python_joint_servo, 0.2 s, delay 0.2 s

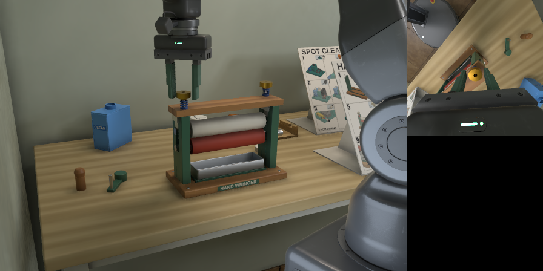R joints -15 27 88 0 65 69, 517 55 1048, 0 0 -100, 81 58 0, 41. Torso joints 482. Base. Camera -160 549 1230, 74 -60 -32, -63 -78 0
arm.servo_j([-0.261, 0.469, 1.538, -0.001, 1.135, 1.213])
arm.gripper.move(0.041)
torso.move(0.482)
base.move(0.000, 0.000, 0.000)

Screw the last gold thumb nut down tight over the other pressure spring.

arm.servo_j([-0.261, 0.471, 1.536, -0.001, 1.135, 0.280])
